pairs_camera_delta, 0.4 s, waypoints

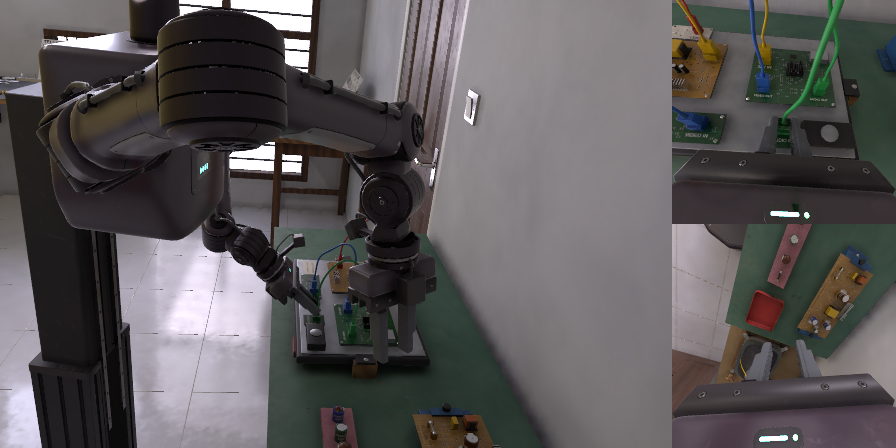R 76 164 753, 3 96 29, 82 -19 55, 33. L -50 188 1285, 66 67 35, 7 41 -91, 16. Base. Camera 768, 9 -91 -40

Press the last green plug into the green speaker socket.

R: position x=+0 y=-1 z=+1 rotation rx=+0.0 ry=+0.0 rz=+0.1 | L: position x=-3 y=+14 z=+6 rotation rx=+0.0 ry=-0.2 rz=+1.0 grip=-15 | base forward=+0 left=+0 turn_left=+0.0
